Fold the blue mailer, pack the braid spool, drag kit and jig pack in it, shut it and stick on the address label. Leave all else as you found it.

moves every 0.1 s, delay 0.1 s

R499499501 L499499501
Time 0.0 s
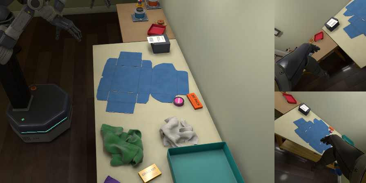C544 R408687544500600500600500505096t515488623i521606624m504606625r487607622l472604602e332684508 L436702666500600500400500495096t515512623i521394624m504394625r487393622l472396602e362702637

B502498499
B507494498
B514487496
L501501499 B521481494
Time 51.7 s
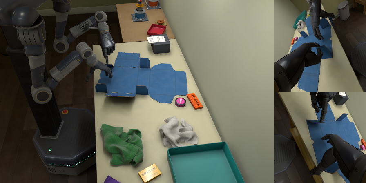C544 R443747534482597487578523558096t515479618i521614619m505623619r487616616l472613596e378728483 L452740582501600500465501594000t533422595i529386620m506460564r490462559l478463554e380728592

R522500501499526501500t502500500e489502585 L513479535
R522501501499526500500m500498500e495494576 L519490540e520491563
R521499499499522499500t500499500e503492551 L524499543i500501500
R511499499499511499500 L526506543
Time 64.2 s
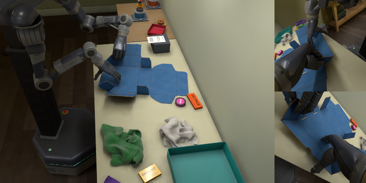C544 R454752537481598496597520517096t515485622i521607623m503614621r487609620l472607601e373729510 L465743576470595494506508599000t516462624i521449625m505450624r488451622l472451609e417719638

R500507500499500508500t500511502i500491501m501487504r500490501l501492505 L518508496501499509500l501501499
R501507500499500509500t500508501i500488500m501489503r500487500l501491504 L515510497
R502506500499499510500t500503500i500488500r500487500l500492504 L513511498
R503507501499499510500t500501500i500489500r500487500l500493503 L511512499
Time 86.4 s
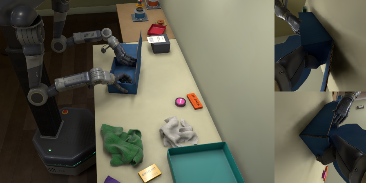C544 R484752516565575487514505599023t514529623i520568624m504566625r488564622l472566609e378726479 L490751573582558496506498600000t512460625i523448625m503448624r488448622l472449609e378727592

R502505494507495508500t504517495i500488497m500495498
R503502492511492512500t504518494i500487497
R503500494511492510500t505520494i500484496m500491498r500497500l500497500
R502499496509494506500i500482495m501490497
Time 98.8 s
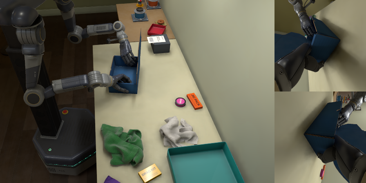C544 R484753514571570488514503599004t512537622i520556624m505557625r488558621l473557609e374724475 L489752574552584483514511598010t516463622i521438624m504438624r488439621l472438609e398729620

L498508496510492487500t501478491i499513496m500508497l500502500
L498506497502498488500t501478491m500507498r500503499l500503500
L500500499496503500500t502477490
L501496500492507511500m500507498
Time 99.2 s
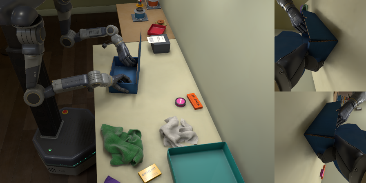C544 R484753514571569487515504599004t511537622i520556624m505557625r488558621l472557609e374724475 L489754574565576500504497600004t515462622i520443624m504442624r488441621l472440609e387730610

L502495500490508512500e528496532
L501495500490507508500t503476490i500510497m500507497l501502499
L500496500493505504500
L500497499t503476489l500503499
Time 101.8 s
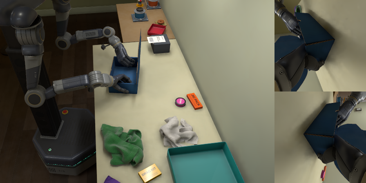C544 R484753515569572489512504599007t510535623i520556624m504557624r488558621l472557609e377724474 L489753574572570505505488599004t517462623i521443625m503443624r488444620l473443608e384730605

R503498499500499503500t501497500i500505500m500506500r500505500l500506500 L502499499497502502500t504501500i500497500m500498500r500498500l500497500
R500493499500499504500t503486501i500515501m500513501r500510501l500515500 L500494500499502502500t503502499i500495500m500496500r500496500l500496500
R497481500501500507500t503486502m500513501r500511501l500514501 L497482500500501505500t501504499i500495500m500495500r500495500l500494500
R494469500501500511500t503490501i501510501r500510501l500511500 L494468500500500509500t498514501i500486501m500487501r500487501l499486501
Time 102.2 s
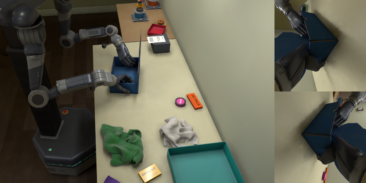C544 R486752515565575490510505599020t512530623i520564624m504565625r488565621l473565609e380723471 L489753574564576501504496600009t519465623i521440624m504441624r488441621l473440608e388730610

R491459501502500516500l500505500 L491459501501500515500t497514501m500487501r500487501l499486501e546490545
R489455500503502519500t501499500 L490456504500498520500t497511501r500489501l500489500e556483547
R488462496504506520500 L490461512498493521500r500495500
R488473492505509520500i500501500 L491469519496487520500i500499500l500498500
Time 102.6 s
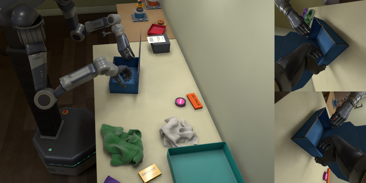C544 R481737514546588491511504599039t514520624i521573625m504574625r488574622l473577609e394716461 L485737574547588502504496600036t516478624i521427625m503427625r488427622l472426609e406726627

R490483489506511517500 L493479526494481518500l500499500
R492489488506512515500 L495486532493477517500
R492493486506514514500 L496490535492476517500
R493495485506515514500 L497491535492475516500m501499500
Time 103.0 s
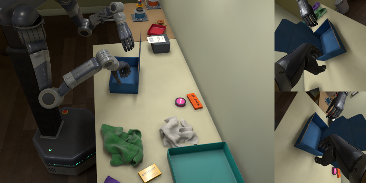C544 R476728510520598494525501597040t515519624i521574625m504574625r488574622l473577609e401710457 L482727585520598502478502598039t516480624i521426625m503426625r488425622l472423609e413723632

R493495485506515514500 L497492534493475516500
R493495485506514513500 L497492534493476516500
R493496485506514513500 L497492534493477515500
R494496487506512511500 L497493529494480513500
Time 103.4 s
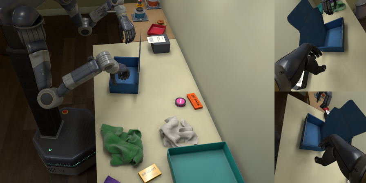C544 R473726504499600501546499589040t515519624i521574625m504574625r488574622l473577609e400710456 L480723600496600493443503582040t515480624i521426625m504425625r488425622l472423609e412722634

R496497493503507507500 L498496517496488508500
hold
R499500500500500500500
hold
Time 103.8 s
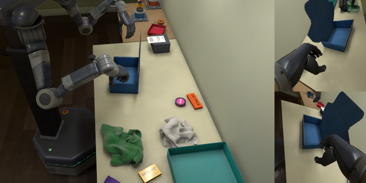C544 R471725500488599507556501583040t515519624i521574625m504574625r488574622l473577609e400709455 L479721607485598485428500570040t515480624i521426625m504425625r488425622l472423609e412721636

hold
hold
R498500500 L498499501
R497500500
R497500500
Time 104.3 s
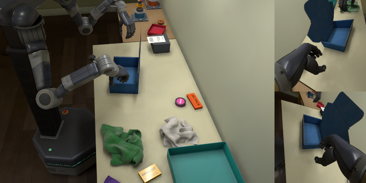C544 R471725500488599508556500583040t515519624i521574625m504574625r488574622l473577609e399709455 L478721607485598485428500570040t515480624i521426625m504425625r488425622l472423609e412721636

hold
hold
R502501487499503499500t500496500i500503500m500504500r500504500l500504500
R505502474498507497500t500488500i500512500m500512500r500512500l500512500e491498494
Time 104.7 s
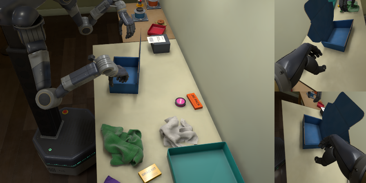C544 R470725500488599507556500583040t515519624i521574625m504574625r488574622l473577609e399710455 L478721607486598485428500570040t515480624i521426625m504425625r488425622l472423609e412721636

R507502463497510496500t500486500i500514500m500514500r500513500l500513499
R509503457496512496500r500510500l500508499 L498499500
R514504455496515496500l500503499
R519505457496518496500
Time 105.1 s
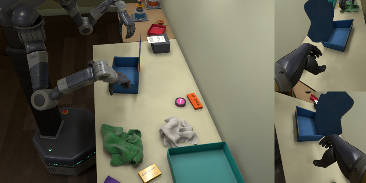C544 R474726485494600505567501574066t514507624i521588625m504588626r488587622l473590609e394709453 L478721607486598485428500570040t515480624i521426625m504425625r488425622l472423609e412721636

R526507462496521497500
R532509468497524498500l500499500
R538510476498527498500e514496500
R541511481499528499500l500499501e519494501
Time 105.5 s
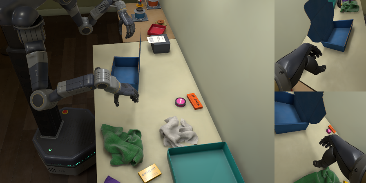C544 R485729468499600501587501550069t514505624i521589625m504589625r488589622l473590608e395709453 L478721607486598485428500570040t515480624i521426625m504425625r488425622l472423609e412721636

R543511485499528499500e525494503
R543511488499528499500e528494505
R538509491500525499500l500501500e527493506
R530507493500520499500
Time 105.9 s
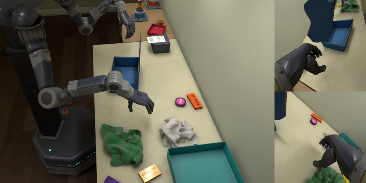C544 R504735460499600500599501510069t514505624i521589625m504589625r488589622l473590609e405706453 L478721607486598485428500570040t515480624i521426625m504425625r488425622l472423609e412722636

R516504496499511499500
R505500500499504499500
hold
R499499501
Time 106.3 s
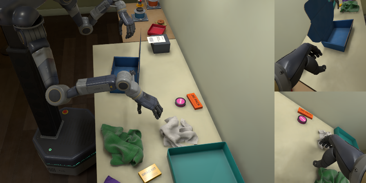C544 R513737458500600500600500491069t514505624i521589625m504589625r488589622l473590609e411704455 L478721607486598485428500570040t515480624i521426625m504425625r488425622l472423609e412721636

B500499501
B503496509
B508489524
L500500499 B513481541
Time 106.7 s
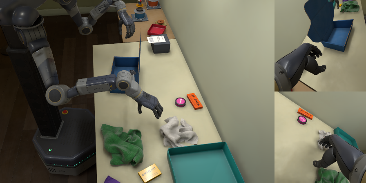C544 R514736459500600500600500492069t514505624i521589625m504589625r488589622l473590609e412704455 L478721608486598485428500569040t515480624i521426625m504425625r488425622l472423609e411721636

B517474554
B521470562
B522469566
B522470565
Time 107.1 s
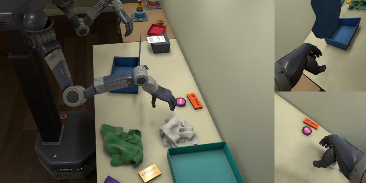C544 R533737472500600500600500507069t514505624i521589625m504589625r488589622l473590609e433704452 L475721613488598483418500557040t515480624i521426625m504425625r488425622l472423609e405721631

B519473559
B515478548
B510485533
B505493516
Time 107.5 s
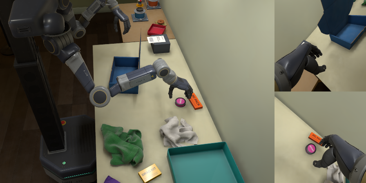C544 R554737490500600500597500525069t514505624i521589625m504589625r488589622l473590609e459704454 L472721619491598481409500542040t515480624i521426625m504425625r488425622l472423609e399722624

hold
hold
hold
hold
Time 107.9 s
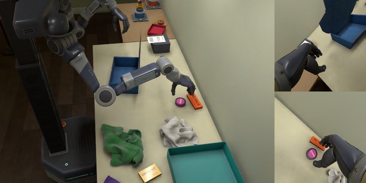C544 R556736494500600500596500528069t514505624i521589625m504589625r488589622l473590609e462704454 L470721621492598481408500539040t515480624i521426625m504425625r488425622l472423609e398722623

hold
hold
hold
hold
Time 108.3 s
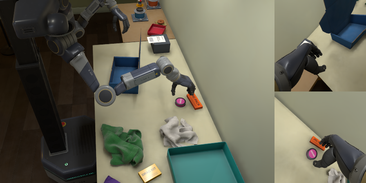C544 R556737494500600500596500528069t514505624i521589625m504589625r488589622l473590609e462704454 L471721620492598481408500539040t515480624i521426625m504425625r488425622l472423609e398722623

R500510501i500499500
R501521501
R501526501
R501526502
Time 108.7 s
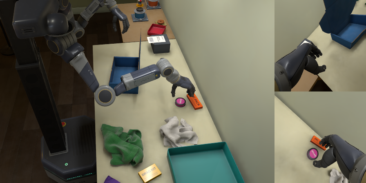C544 R557741494500600500596500528069t514505624i521588625m504589625r488589622l473590609e462705455 L470721621492598481408500539040t515480624i521426625m504425625r488425622l472423609e398722623

R501523501
R500519500
R499515500
R499513500
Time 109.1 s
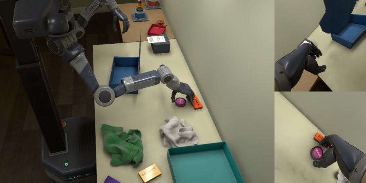C544 R558751495500600500596500528069t514505624i521588625m504589625r488589622l473590609e460708458 L470721621492598481408500539040t515480624i521426625m504425625r488425622l472423609e398722623

R499508500
hold
hold
hold
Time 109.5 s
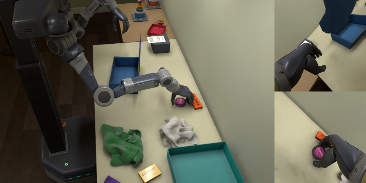C544 R557755495501600500596499528069t514505624i521588625m504589625r488589622l473590609e460709459 L470721621492598481408500539040t515480624i521426625m504425625r488425622l472423609e398721623

Rt501509500i500494500m500492500r500492500l500492500
Rt501511500m500489500r500489500l500490500
Rt500505500i500494500m500494500r500495500l500496500
Rt500504500i500495500m500495500r500496500l500498500
Rt500502500i500498500m500499500r500496500l500497500
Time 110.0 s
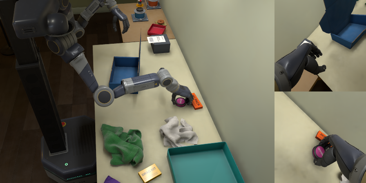C544 R558755495500600500596500528055t515512624i521582625m504581625r488580622l473582609e460709459 L471721621492598481408500539040t515480624i521426625m504425625r488425622l472423609e398722623

Rt500509499i500497500m500498499
Rt501515499i500494500m500497499
Rm500496499
Rt501514498i500491499m500494499r500498500l500498500
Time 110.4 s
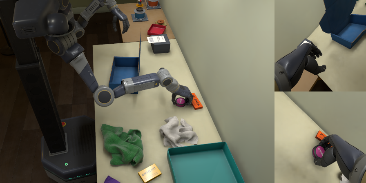C544 R557755495500600500596500528053t515514624i521581625m504581625r488577622l473579609e460709459 L470721621492598481408500539040t515480624i521426625m504425625r488425622l472423609e398722623

Rm500493499
hold
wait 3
R499498500
hold
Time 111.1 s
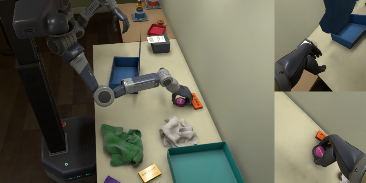C544 R557755495500600500596500528052t516514624i521581625m504581625r488575622l473577609e460709459 L470721621492598481408500539040t515480624i521426625m504425625r488425622l472423609e398722623

hold
hold
R497489500
R493478499500499500500e500496492
R486469495500497500500e496496487
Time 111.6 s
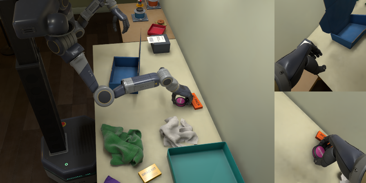C544 R557753495500600500596500528052t516514624i521581625m504581625r488575622l473577609e460709458 L470721621492598481408500539040t515480624i521426625m504425625r488425622l472423609e398722623

R478465491500493500500e491497485
R469469484500486500500
R461477478500480501500
R456483474500476501500
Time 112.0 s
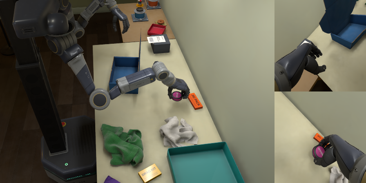C544 R549740491501600500592499539052t516514624i521581625m504581625r488575622l473577609e455708452 L470721621492598481408500539040t515480624i521426625m504425625r488425622l472423609e398721623

R455486473500474500500
R454489476500475500500e474501484
R452490479500476501500
R449492483500476501500
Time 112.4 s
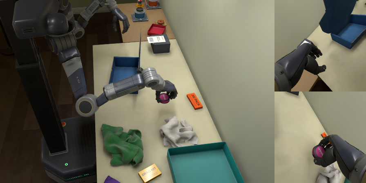C544 R530734480501600500573499569052t516514624i521581625m504581625r488575622l473577609e442710444 L470721620492598481408500539040t515480624i521426625m504425625r488425622l472423609e398721623

R448494487501477501500
R447496491500480501500e473506497
R447497494500481501500e472507500
R446499498500482501500e471508505
